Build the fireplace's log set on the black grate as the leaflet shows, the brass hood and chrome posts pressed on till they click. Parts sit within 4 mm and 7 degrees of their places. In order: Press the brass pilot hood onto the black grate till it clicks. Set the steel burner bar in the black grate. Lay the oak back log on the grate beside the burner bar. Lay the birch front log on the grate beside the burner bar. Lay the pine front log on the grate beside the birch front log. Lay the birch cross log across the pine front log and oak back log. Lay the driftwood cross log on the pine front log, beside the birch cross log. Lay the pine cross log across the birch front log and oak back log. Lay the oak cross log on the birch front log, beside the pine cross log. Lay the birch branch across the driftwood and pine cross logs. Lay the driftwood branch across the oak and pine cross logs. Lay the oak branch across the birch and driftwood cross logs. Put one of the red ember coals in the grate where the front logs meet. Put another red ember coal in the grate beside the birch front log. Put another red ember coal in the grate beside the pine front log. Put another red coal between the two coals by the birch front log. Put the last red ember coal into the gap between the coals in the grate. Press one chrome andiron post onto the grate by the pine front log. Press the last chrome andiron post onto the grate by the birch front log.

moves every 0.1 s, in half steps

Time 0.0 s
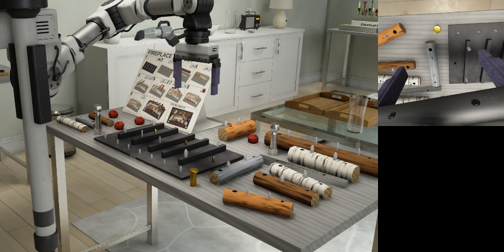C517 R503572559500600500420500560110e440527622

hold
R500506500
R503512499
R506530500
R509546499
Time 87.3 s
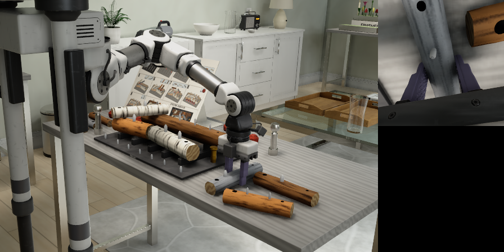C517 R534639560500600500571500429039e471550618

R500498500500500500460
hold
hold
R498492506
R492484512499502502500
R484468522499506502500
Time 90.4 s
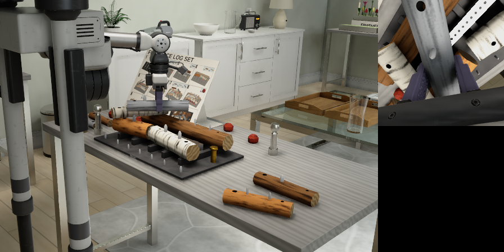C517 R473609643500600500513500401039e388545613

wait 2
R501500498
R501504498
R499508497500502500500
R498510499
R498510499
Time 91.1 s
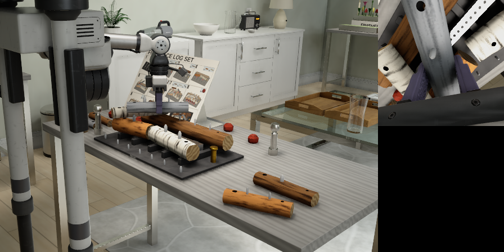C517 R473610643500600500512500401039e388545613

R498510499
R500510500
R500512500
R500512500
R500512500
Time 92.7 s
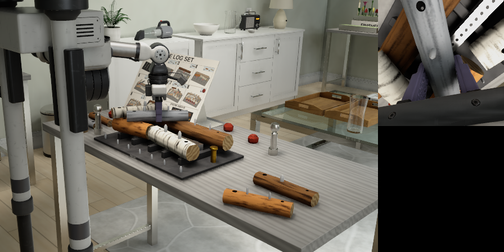C517 R473618643500600500512500401039e388549613

hold
hold
hold
hold
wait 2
R500490500
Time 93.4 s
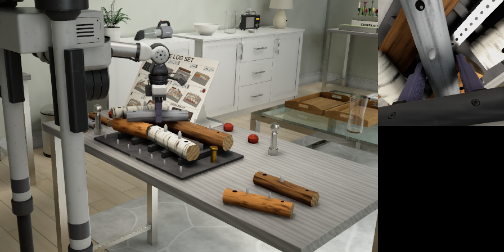C517 R473618643500600500512500401047e388549614

R502478501
R502458501
R503444497
R506432489
R514432478500502500500
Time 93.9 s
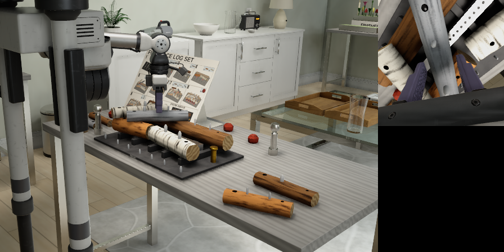C517 R474607642500600500512500401047e388544613

R526446458498506499500
R536464441498508499500
R547490423500510500500
R553506411500512500500
R560518403500514500500e547504523
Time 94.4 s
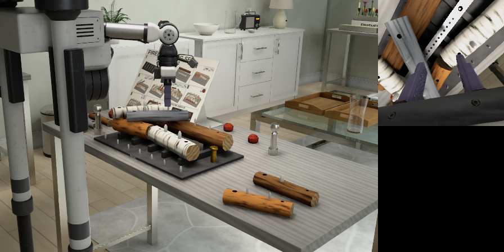C517 R483600627500600500505500400047e394538614

R561520401500512500500
R561522401500512500500
R561522401498512499500
R562522399498514499500
R561522401498514499508
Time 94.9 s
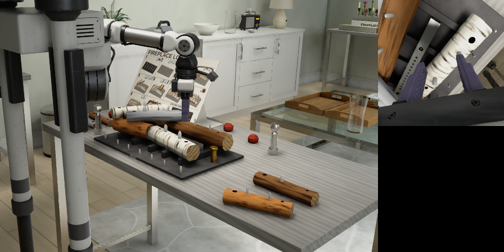C517 R498605602500600500494500400047e410539621

R559520400500514500500
R561520401500512500500
R562520399500512500500
R561522401499512497500
R561522401499514497500
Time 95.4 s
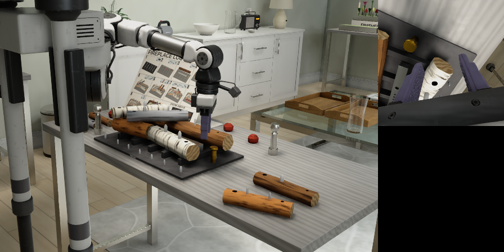C517 R513611577500600500483500402055e437538624

R559522400500514500500
R561520401500512500500
R561520401498512499500e619518470
R561520401499514497500e615520463
R561520401501514498500e617520451
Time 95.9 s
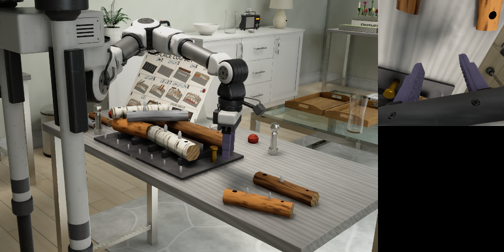C517 R528616553500600500471500404055e468542618

R561520401500512500500
R561520401500512500500
R558520404499512497500
R555520407499512497500
R547516421498510499500
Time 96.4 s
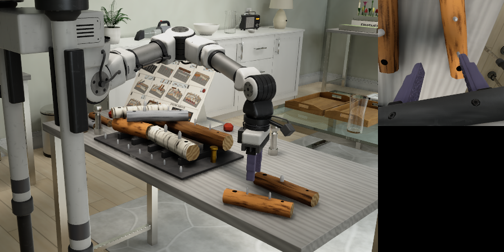C517 R543621528500600500462500408055e493546602

R539512438500510500500
R525508460
R516506474
hold
hold
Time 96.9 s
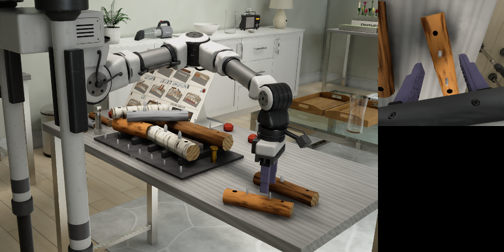C517 R549623518500600500458500409055e502548594

hold
R490506505500502500500
R480516510
R467536516
R464552519
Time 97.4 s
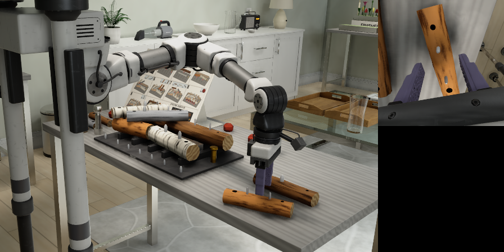C517 R546626520500600500457500410055e500549596

R472560513
R487556508
R497542501
R500524500
R500508500
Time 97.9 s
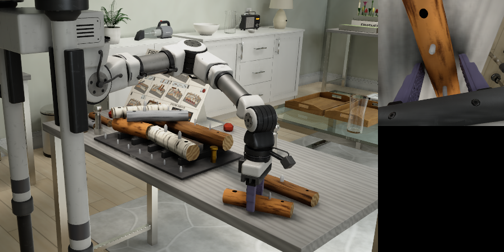C517 R542638522500600500457500410055e499555598

hold
hold
R500500500500502500460
R500500500500502500460
R500500500500500500460
